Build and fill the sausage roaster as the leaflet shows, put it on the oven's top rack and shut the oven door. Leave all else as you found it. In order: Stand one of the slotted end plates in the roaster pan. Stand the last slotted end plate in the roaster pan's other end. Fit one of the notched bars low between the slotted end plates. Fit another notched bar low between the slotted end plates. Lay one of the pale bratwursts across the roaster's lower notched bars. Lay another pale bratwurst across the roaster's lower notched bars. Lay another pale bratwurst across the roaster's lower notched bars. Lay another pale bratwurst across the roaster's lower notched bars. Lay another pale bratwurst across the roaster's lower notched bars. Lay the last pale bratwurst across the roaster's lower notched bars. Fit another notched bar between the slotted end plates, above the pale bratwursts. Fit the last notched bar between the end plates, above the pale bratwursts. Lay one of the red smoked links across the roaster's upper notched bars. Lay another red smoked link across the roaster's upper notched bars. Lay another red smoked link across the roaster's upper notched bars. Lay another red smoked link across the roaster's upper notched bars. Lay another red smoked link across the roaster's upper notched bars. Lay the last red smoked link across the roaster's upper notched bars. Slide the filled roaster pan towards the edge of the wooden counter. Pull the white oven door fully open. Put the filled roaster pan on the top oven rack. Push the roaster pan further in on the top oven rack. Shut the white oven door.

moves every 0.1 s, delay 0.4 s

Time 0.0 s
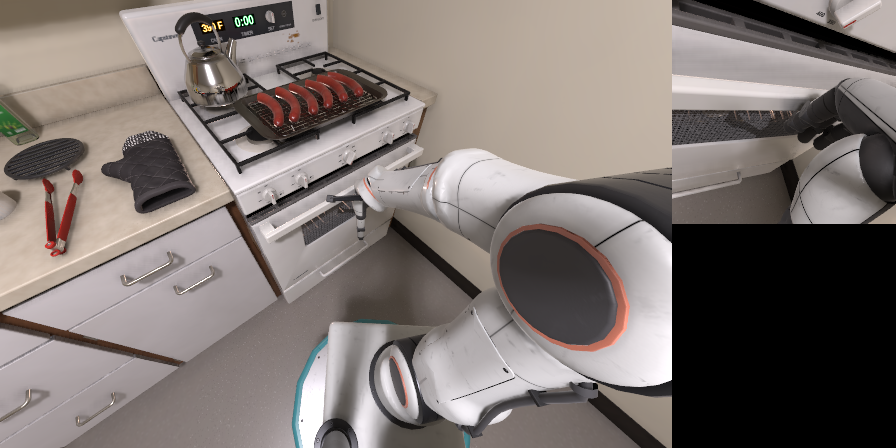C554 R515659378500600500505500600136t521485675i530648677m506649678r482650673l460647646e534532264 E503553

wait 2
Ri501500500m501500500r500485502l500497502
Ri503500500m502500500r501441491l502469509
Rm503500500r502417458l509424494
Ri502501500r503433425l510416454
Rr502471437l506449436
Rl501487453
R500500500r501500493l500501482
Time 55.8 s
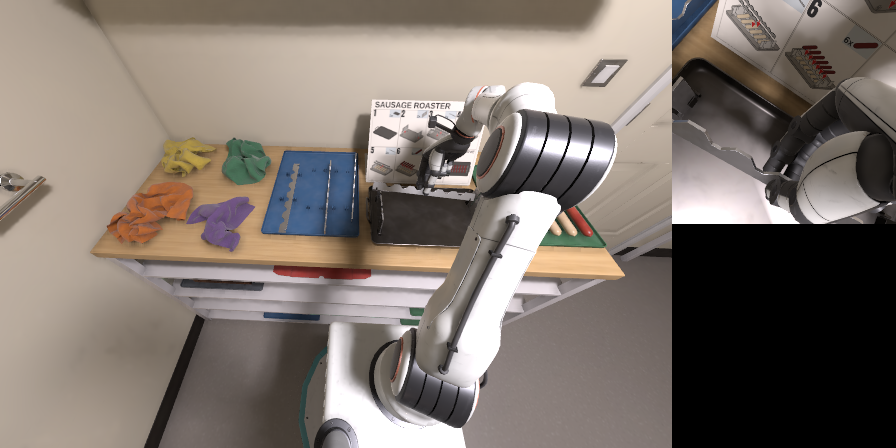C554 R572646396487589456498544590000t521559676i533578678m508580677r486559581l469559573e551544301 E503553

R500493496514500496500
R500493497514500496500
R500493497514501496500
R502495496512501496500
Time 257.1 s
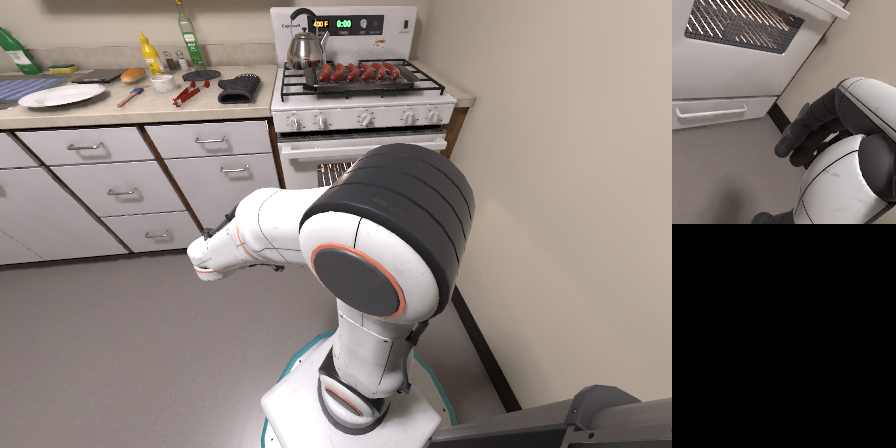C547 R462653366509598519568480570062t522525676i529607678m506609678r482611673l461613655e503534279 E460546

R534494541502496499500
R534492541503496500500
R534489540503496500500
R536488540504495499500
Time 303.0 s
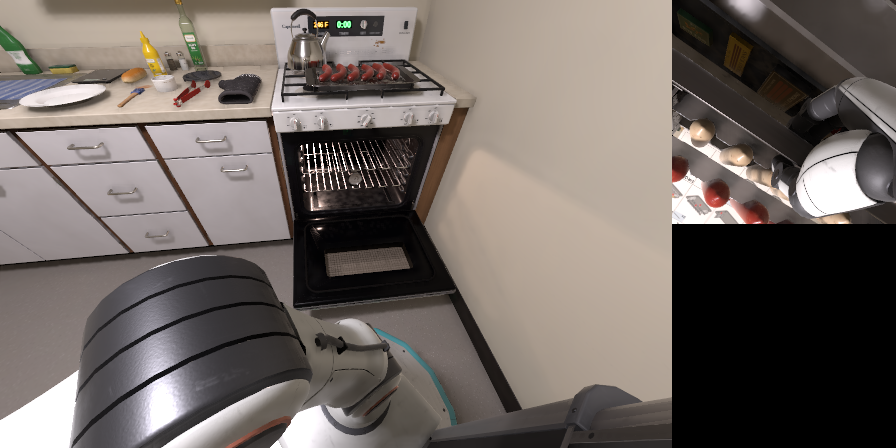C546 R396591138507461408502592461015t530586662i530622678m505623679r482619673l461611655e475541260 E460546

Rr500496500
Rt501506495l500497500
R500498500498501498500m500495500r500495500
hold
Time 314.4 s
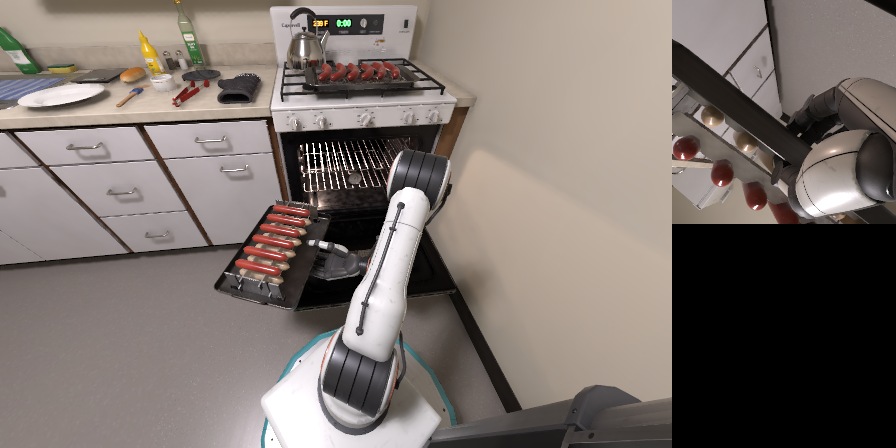C547 R472660381420443518446582520030t531584662i529636676m504636678r481630672l460615654e533569342 E460546

R516497508500509509500
R521497510500512510500
R525497512500514510500
R527496515500516509500
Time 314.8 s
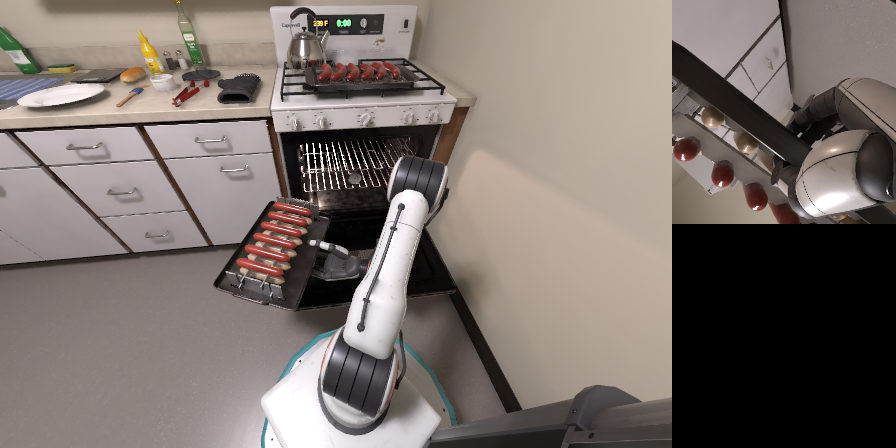C547 R474660382424437518442578525030t531584662i529636676m504636678r480630672l460615654e536573344 E460546

R527495517500516509500
R527493518501516509500
R527492519502516508500
R527491519502516508500
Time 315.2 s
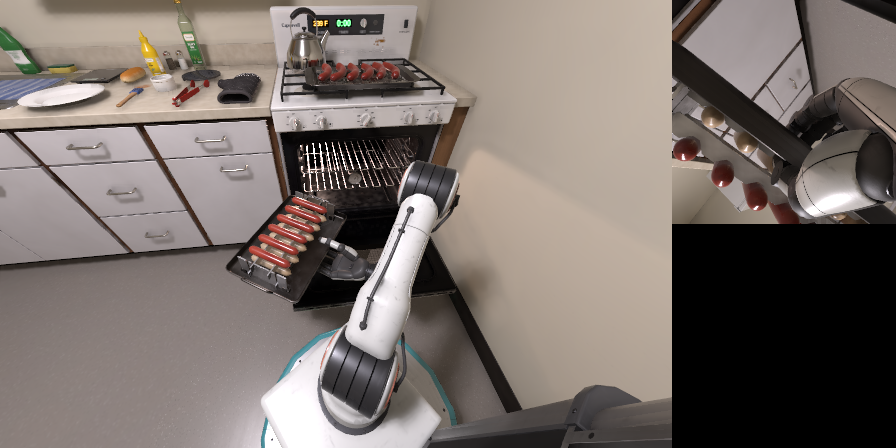C547 R485662387430436532446577535030t531584662i529636676m504636678r480630672l460615654e542575343 E460546

R527489520502516508500
R527487522502517508500
R528486523503517507500
R528485523503516507500
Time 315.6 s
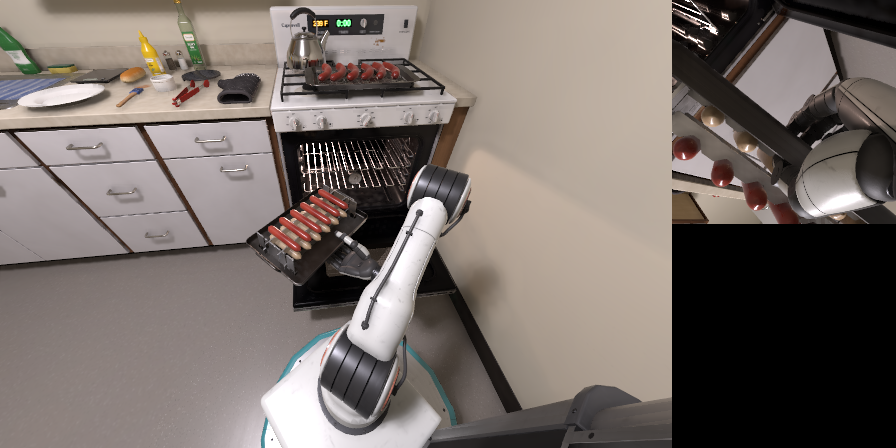C547 R500663397442436551458577548030t531584662i529636676m504636678r481630672l460615654e545575341 E460546

R529483525504516507500
R529482526504515507500
R530480528505516507500
R530479527505516506500
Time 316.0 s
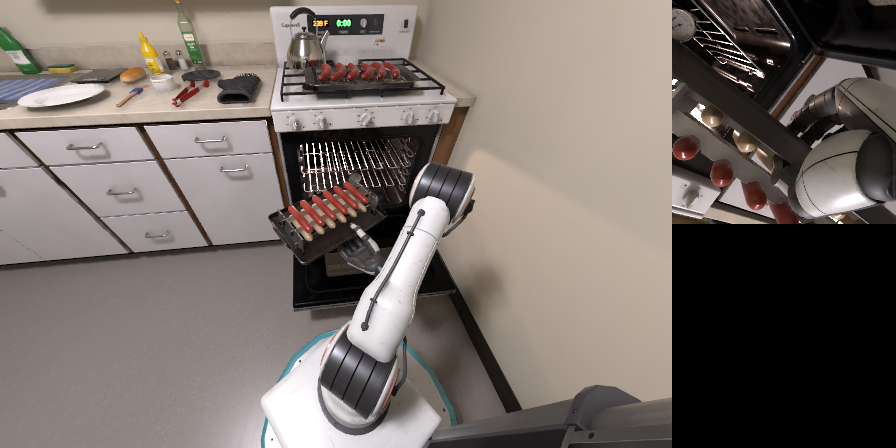C547 R513661406455437563470578556030t531584662i529636676m504636678r481630672l460614654e544572339 E460546

R529479526505514506500
R526480523506512505500
R522481521506511505500
R517482518506509505500
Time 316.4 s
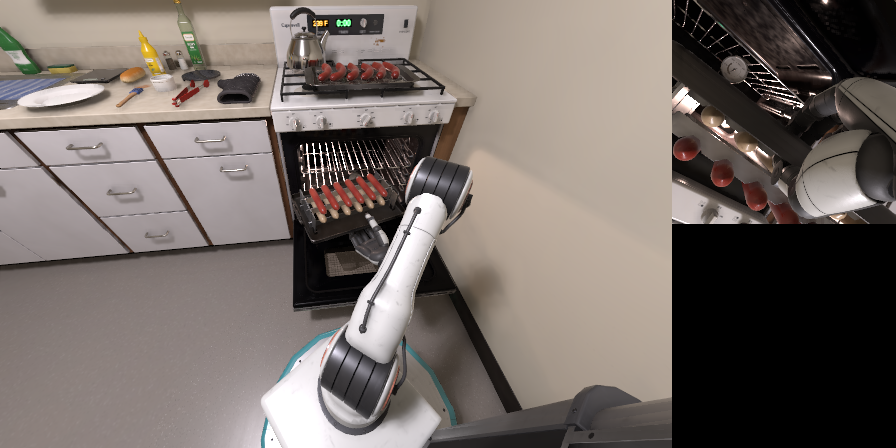C547 R529657418473438574485578560030t531584662i529636676m504636678r481630672l460615654e540568338 E460546

R512483514507506504500
R507485510507504504500
R503487507
R500489504508500504500
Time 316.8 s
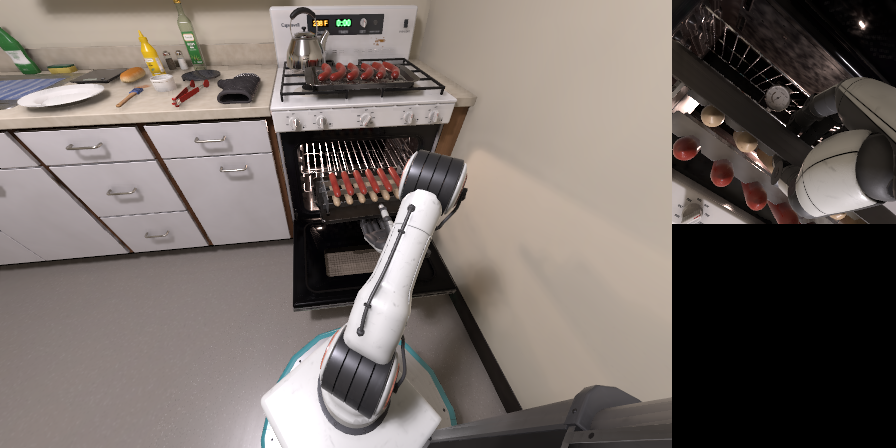C547 R539654426485439578494579561030t531584662i529636676m505636678r481630672l460615654e536565337 E460546

hold
hold
hold
R498493511507500502500
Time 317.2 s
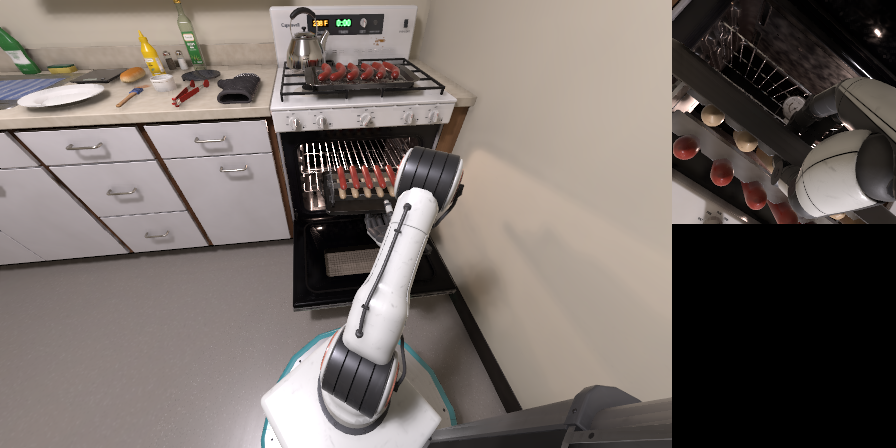C547 R543652429490440579497580560031t531584662i529636676m505636678r481630672l460614654e534564337 E460546

R496496520506500501500
R495497525505499501500
R496496526505499501500
R496494530
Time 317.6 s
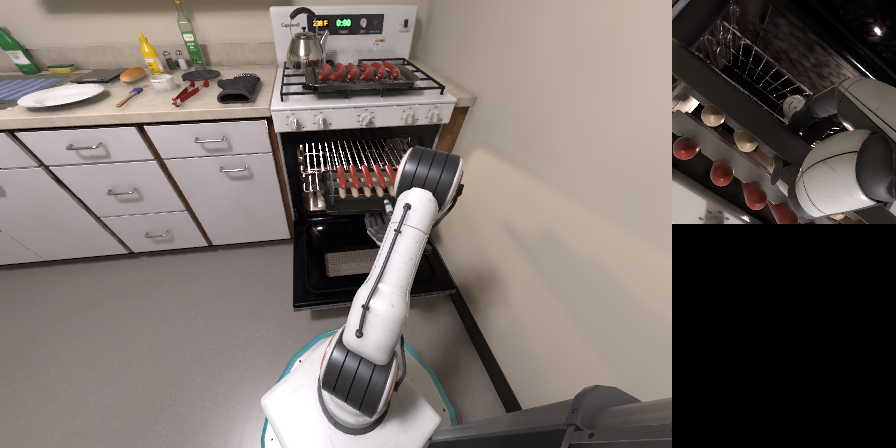C547 R543652429490440579497580560030t531584661i529636676m504636678r481629672l460614654e534564337 E460546

R496493532
R495492533
R495491534
R496491534
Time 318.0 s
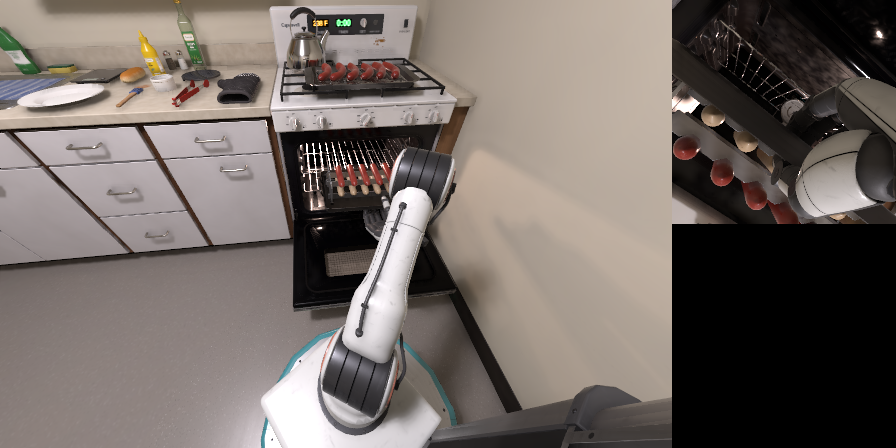C547 R541654441487442580499581558030t531584662i529636676m504636678r481630672l460614654e531566340 E460546

R496491534
R496491534
R496491534506500503500
R496491533
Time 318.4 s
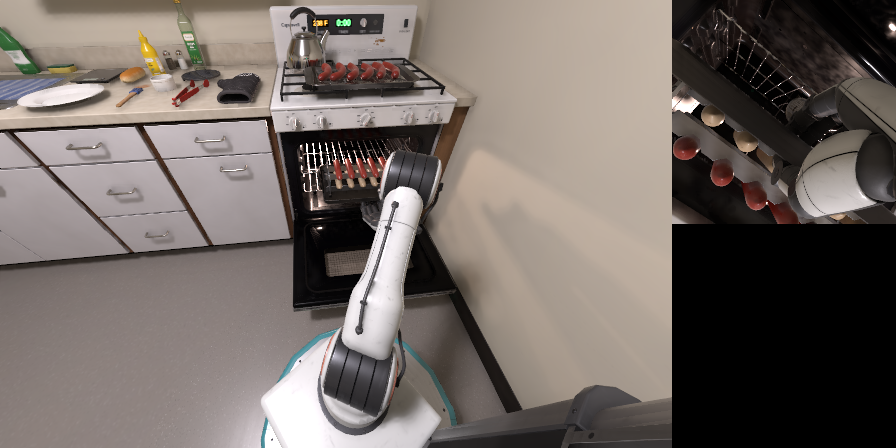C547 R539655454487442580499581559030t531584662i529636676m504636678r481630672l460614654e528570345 E460546

R496491532
R496491532506501503500
R496491531
R497491530506500504500
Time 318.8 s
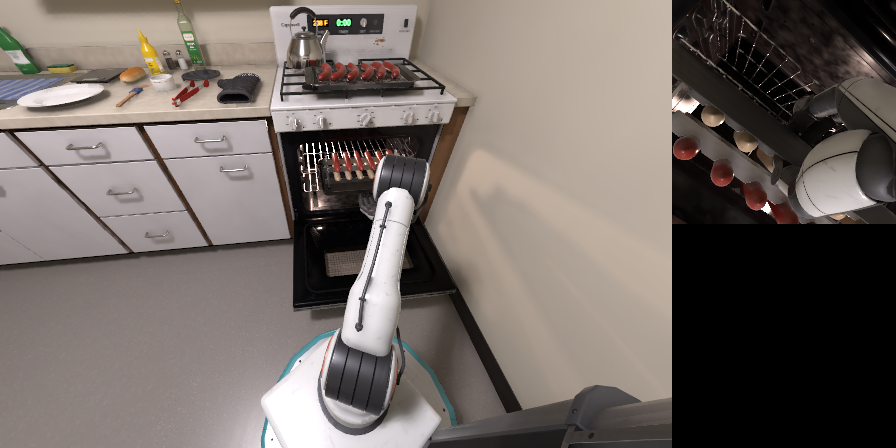C547 R537655468486442581499581558031t531584662i529636676m504636678r481630672l460614654e526575349 E460546

R497490530506500504500
R496490530506500503500
R496490530506500503500
R497491530
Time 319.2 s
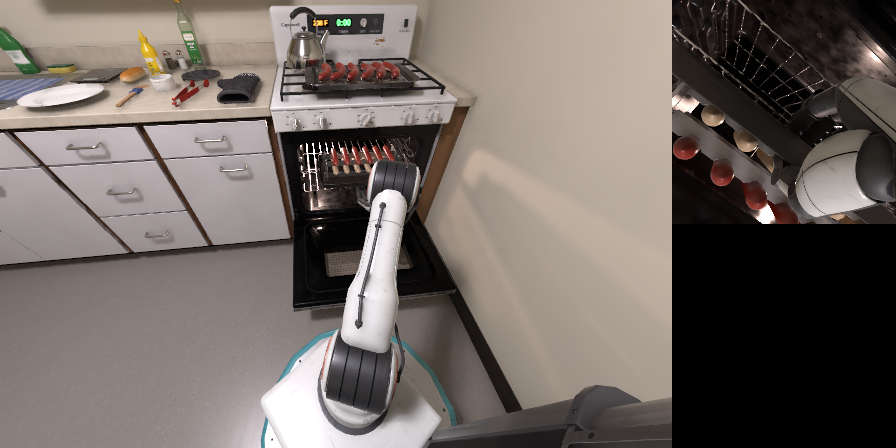C547 R536656481487443581500582557031t531584662i529636676m504636678r481630672l460614654e524581353 E460546

R497492528506500504500
R498495522505500503500
R498499514505500503500
R500502507505501503500
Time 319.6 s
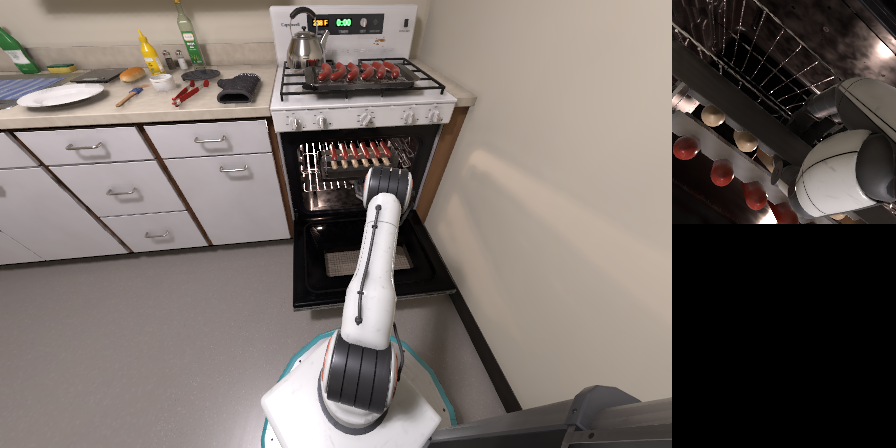C547 R534657494486444582500583556031t531584662i529636676m504636678r481630672l460614654e522587357 E460546

R500501504
R501499503506500504500
R500500502
R500496502508500503500
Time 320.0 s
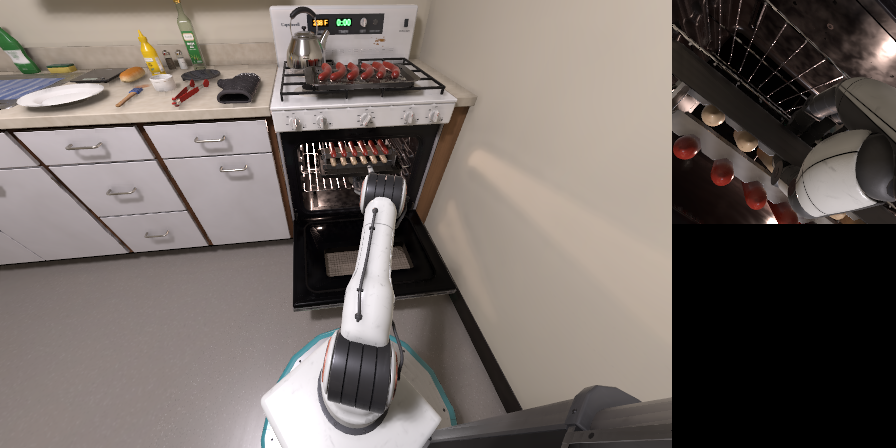C547 R533660502486447583500584554031t531584662i529637676m504636678r481630672l460614654e522593359 E460546

R500494501509500502500
hold
hold
R500491501507500503500
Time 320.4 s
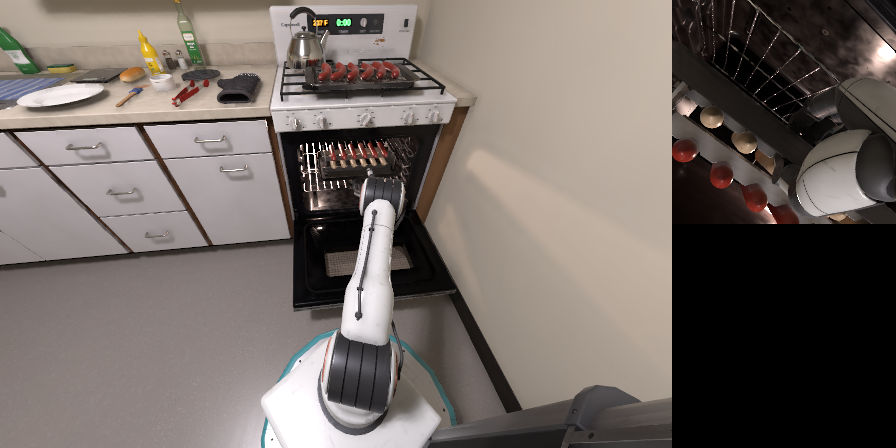C547 R533663503486446583500584554028t531586660i529635676m504635678r481629672l460615654e522596360 E460546

R499491501508500502500
R499491502509500502500t498490506i501498501m501500500r500499500l499500500
Rt499491505
R500491501508500503500t500491504i500498501r500499500
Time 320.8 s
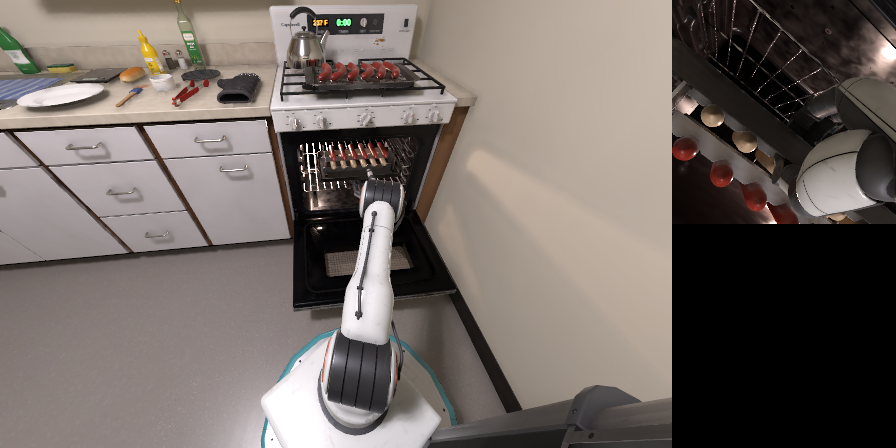C547 R533664502486445582500583556028t531586661i529636676m504635678r481629672l460614654e522597360 E460546

Rt502491504i500495501l500499500
Rt501491503m500495500
R499498499498500498500t499491503l500499500
Rt497492503
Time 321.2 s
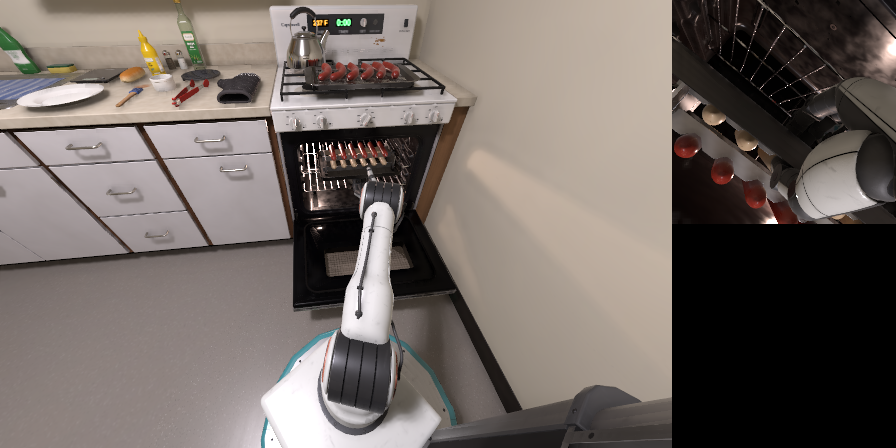C547 R533662503486441579500580560041t530577666i530640676m505639678r481632672l460615654e522599361 E460546

Rt497492503i500496501
Rt497491502m500496500r500497500
Rt498491502
Rt498491502r500498500
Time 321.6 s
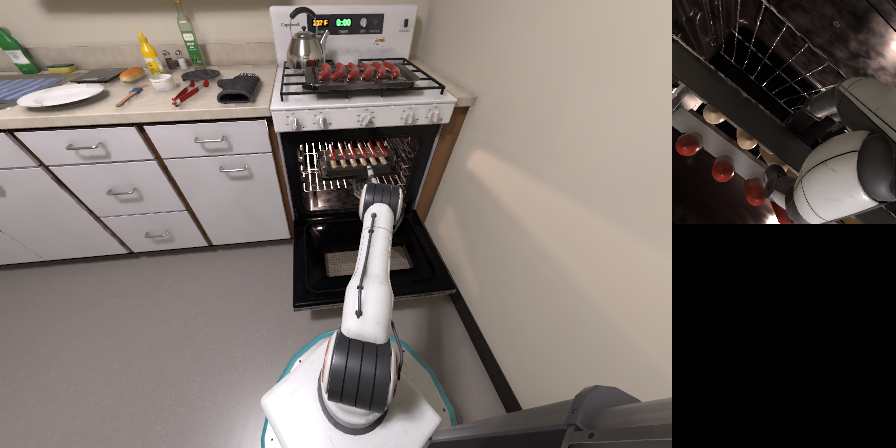C547 R533663503485443581502581558052t530567669i529641676m505639678r480633672l460616654e522598361 E460546

Rt498491502
Rt498491502i500497501
Rt497489503i501498501m502495500r503497501
Rt497490502r503498501
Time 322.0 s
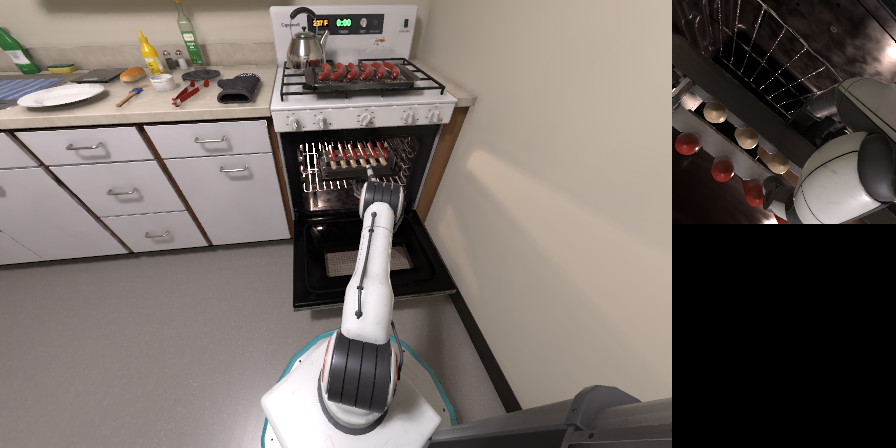C547 R533663503485443581502581558063t527555672i529641676m505640677r480633672l459616654e522598361 E460546

Rt498491501i501497501
Rt499493501r502496501
Rt499493501r501495500
Rt499493500m500495500
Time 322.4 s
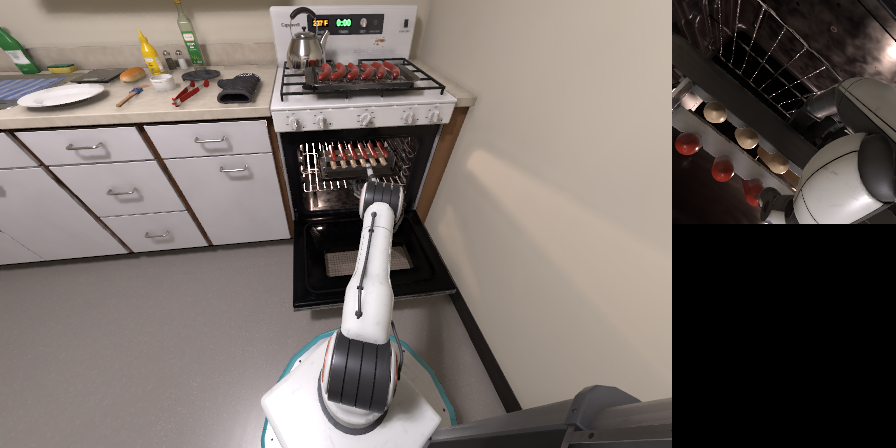C547 R533663503485443581502581558076t524543676i530642676m505640677r482633672l460617654e522598361 E460546

Rr499495500
Rt499495500
Rt499493500r500495501
hold
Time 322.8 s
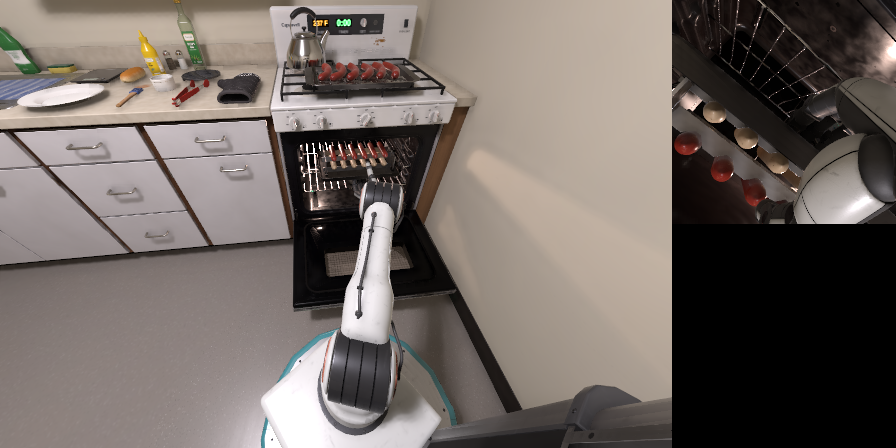C547 R533663503485443581501581558086t522533677i530641676m506639677r483633672l460617654e522598361 E460546

Rl501498500
Ri500497501r501496500
hold
R500499499i500496501m500496501
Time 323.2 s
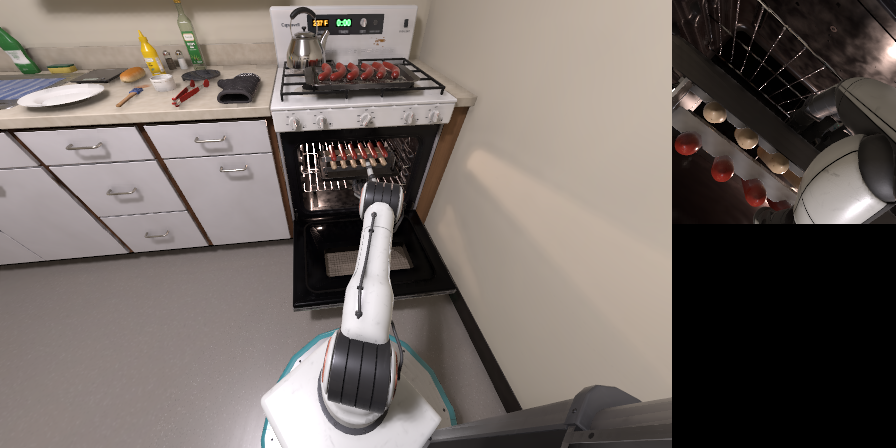C547 R533663503485443581501581558093t521526677i530641676m506639677r482633673l460616654e522598361 E460546

R501504498
R501509497
R500513496l499499501
R500513488i501500500m501497500r499499500
R502508475i501501500
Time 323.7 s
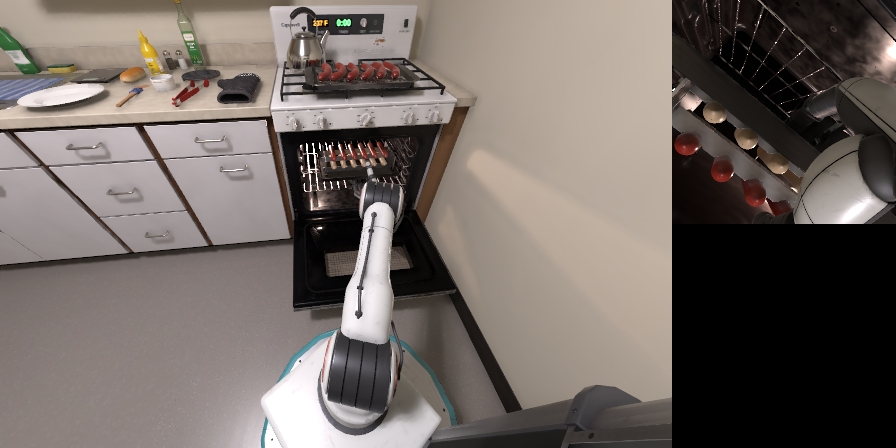C547 R533664503485442580501581559095t521524677i530640677m505638678r483632672l460616654e522599361 E460546

R504501463
R505500455
R504493455
R502482460501500502500
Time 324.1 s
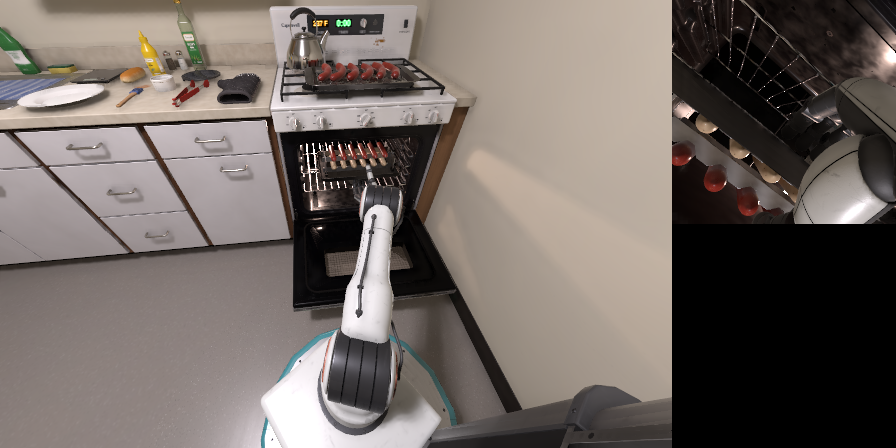C547 R534669499486442580501581559091t521524677i530638678m506634678r483629673l459614654e523600361 E460546

R498469469500499503500
R494459481499499504500
R494457489499500504500
R494464492500500504500
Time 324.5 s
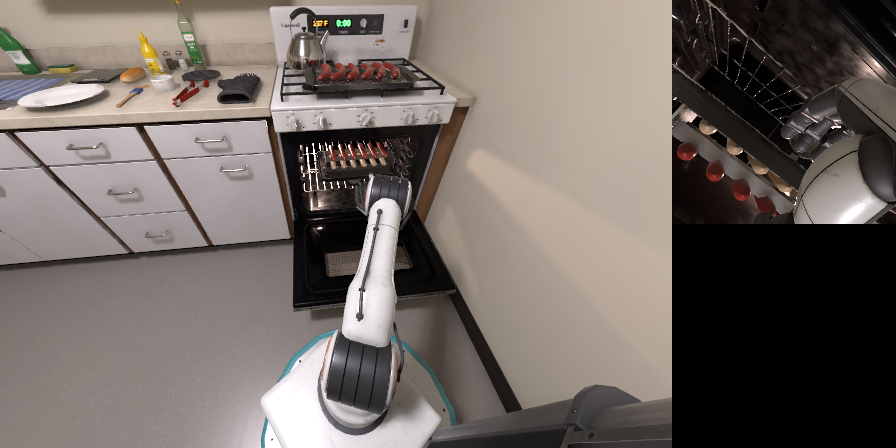C547 R536667481486443581501582558091t521523677i531639678m506633678r482628673l459614655e525586356 E460546

R496477494500499503500
R497488497
hold
hold
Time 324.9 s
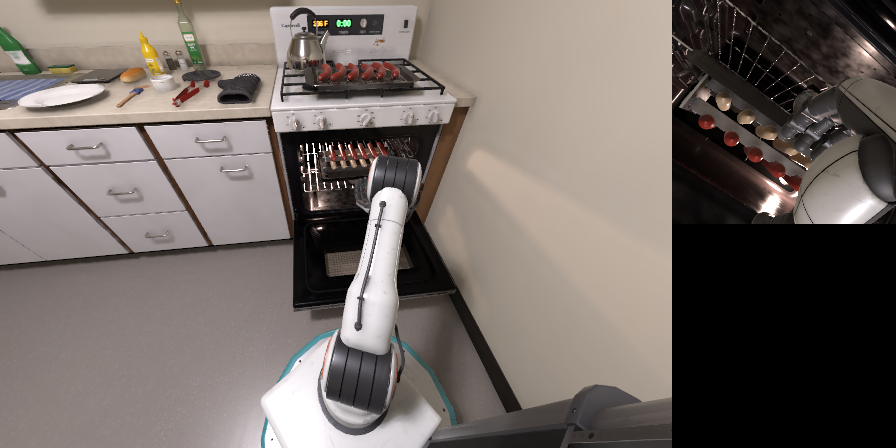C547 R534649473490444582495583556091t521523677i531639678m506633678r482628673l459614655e523570347 E460546

hold
hold
hold
R499500498
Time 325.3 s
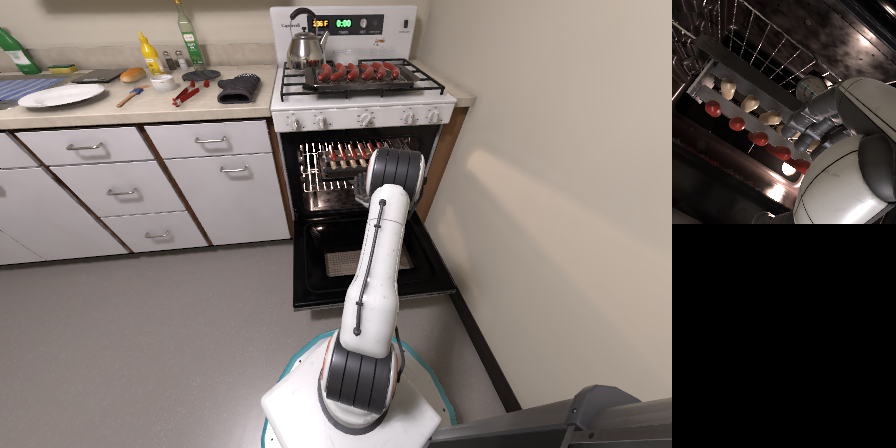C547 R534646472490444582493583555091t521523677i531639678m506633678r482628673l459614655e522568345 E460546

R499501497
hold
hold
hold
Rt501512500i499505499r501510500
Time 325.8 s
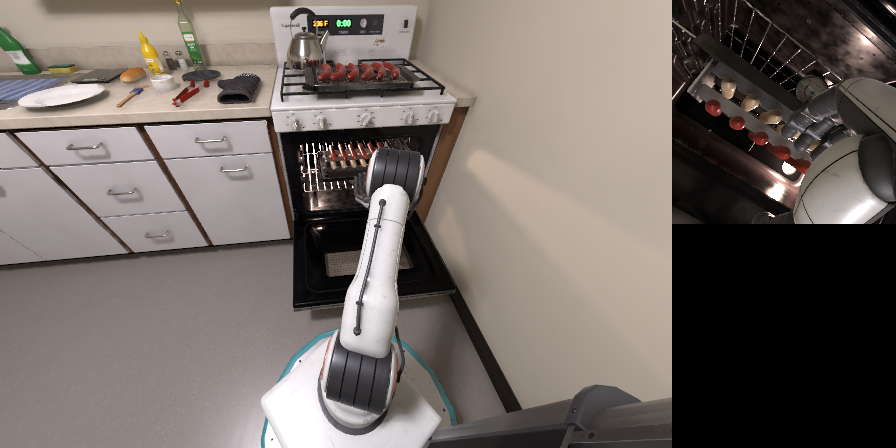C547 R533647472490444582493583556091t521523677i531639678m506633678r482628673l459614655e522568346 E460546

Rt501518501i501514497r499514498
Rt502522499i502514496r498514498
Rt502522498i502514496r498514497
Rt503523496i501514495r499514497
Rt503522495i501514494r499514496
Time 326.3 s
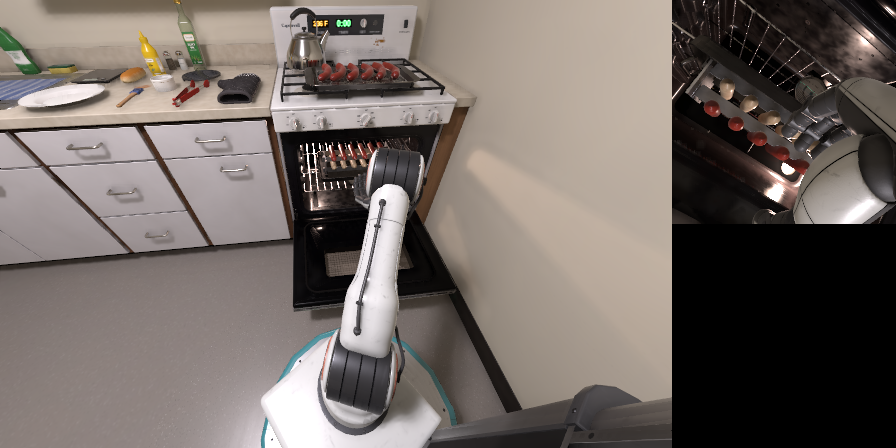C547 R533647472490444582493583556082t522537677i531649675m506633678r482640672l459614655e522568346 E460546

Rt503515496i501511494r499514495
Ri501508495r499514495
Ri501509494r499513494
Ri501511493r499511495
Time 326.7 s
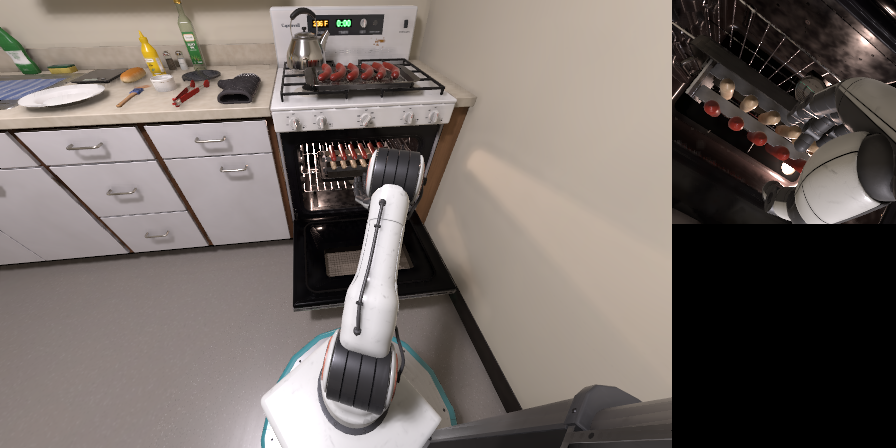C547 R533647472490444582493583556065t525563673i533665670m506633678r480656668l459614655e522568346 E460546

Ri501512492r499509496
Ri501510493
R500498500r500505498
R499496506499500499500i500503498r500505498
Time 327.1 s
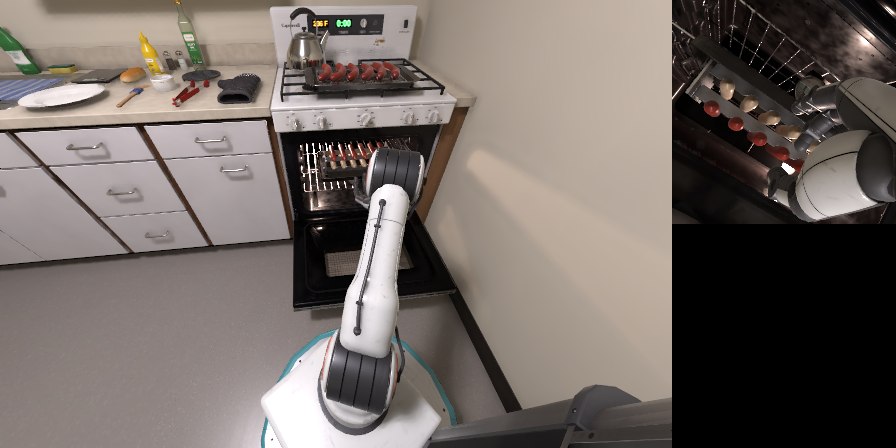C547 R533647472490444582493583556064t527570671i534678662m506633678r479674661l459614655e522568346 E460546

R498494512497500499500i500503498r500505498
R497493514497500500500t500501500i500503498r500505498
R498494513497500500500r499505497
R499496507i500499501r499504497
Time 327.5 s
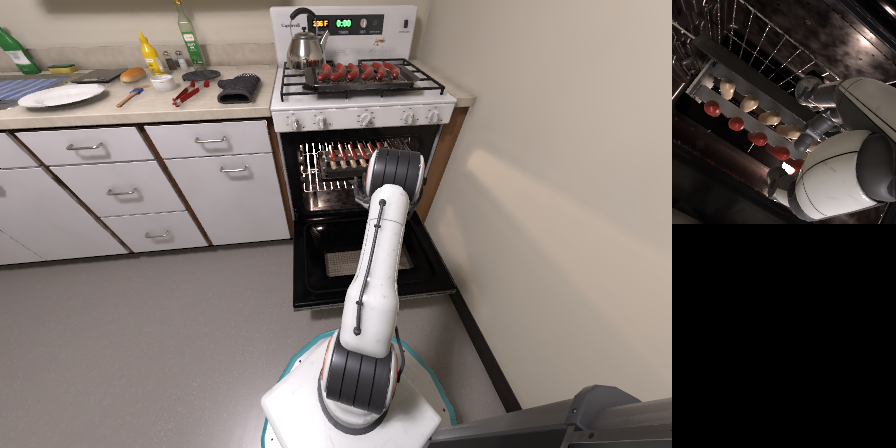C547 R533647473490445583494583555069t527570671i535688655m506633678r478682658l459614655e522568346 E460546

Ri500501499
R500498499t500499500
hold
R500498500
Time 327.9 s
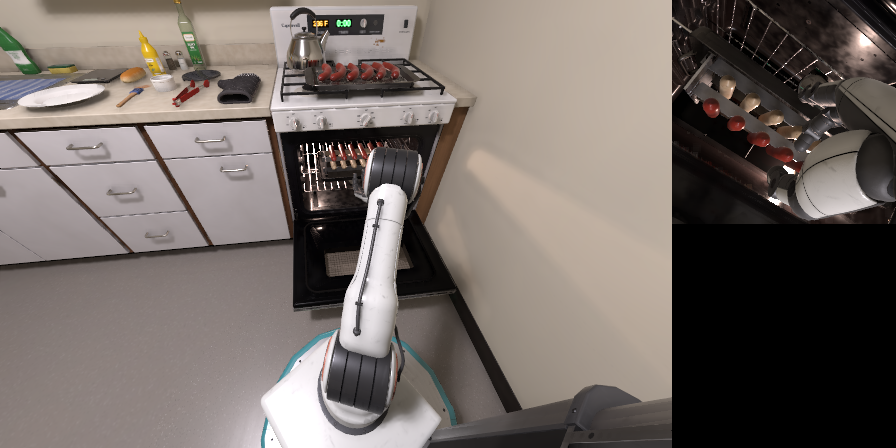C547 R533645479490448585494585552069t527571671i535689653m506633678r478688654l459614655e521568345 E460546

R499497504
R498496510
R497496518
R497497523i501504496r501500501
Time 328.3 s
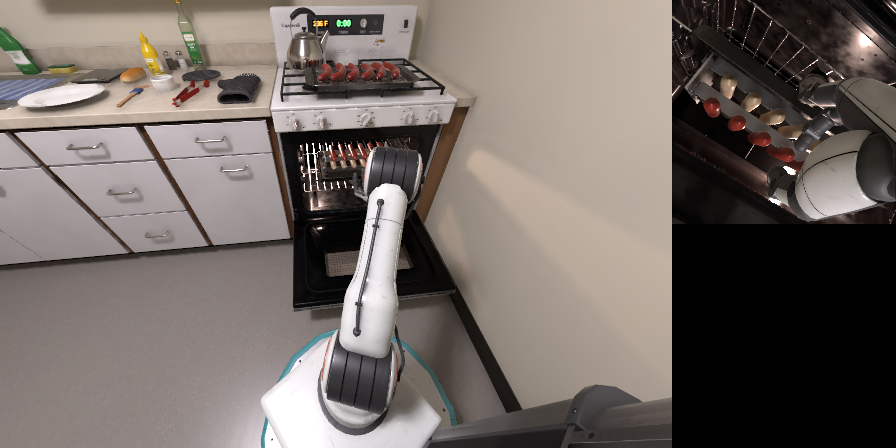C547 R533645479490448585494585552070t527570671i535689653m506633678r477689653l459614655e521567345 E460546

R497497527i501505496
R496498528i502505496r502499502
R496498527i501505496r502498502
R496498526i501500500r502497502
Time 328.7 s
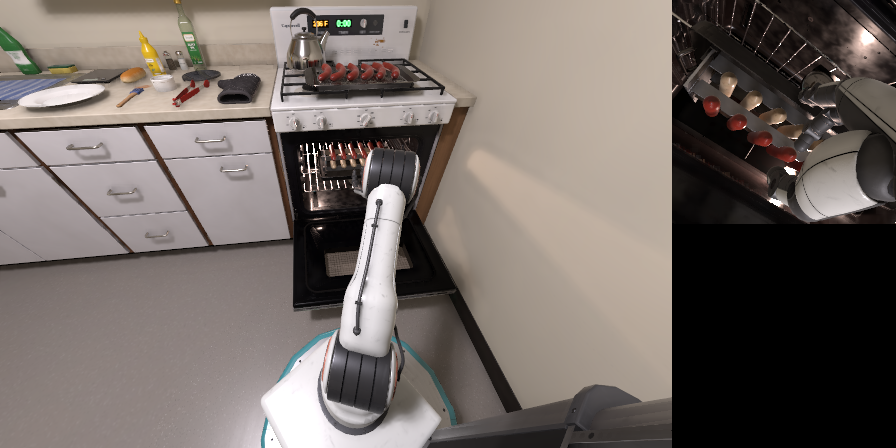C547 R532644487489449585494586551070t527570671i535690653m506633678r477690653l459614655e520570347 E460546

R496497526i499496503r502498501
R496497526501501500500i498491508r501500499
R497497526t500499501i497489510r499500499
R497497524i497489509r498501499
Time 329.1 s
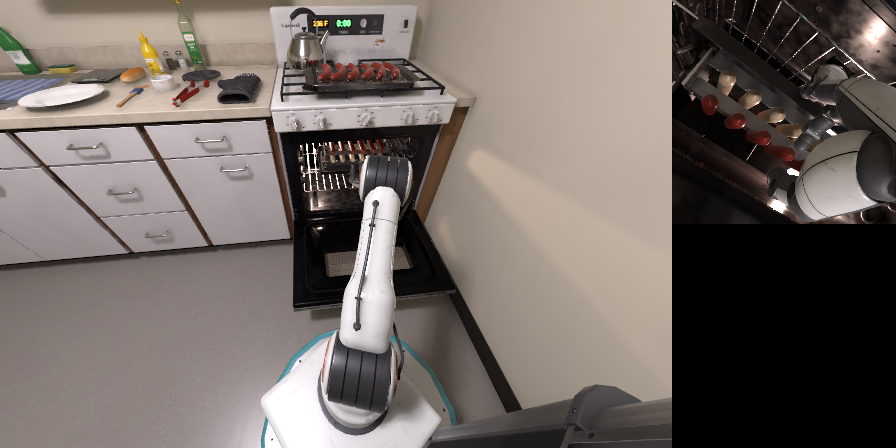C547 R530644498489449585494586551072t527570671i536694648m506633678r478690654l459614655e519577352 E460546

R497496522i498492506r497501499
R497497517i500505496r499501500
R498498509i502505496
R499498503i503505496r502500500
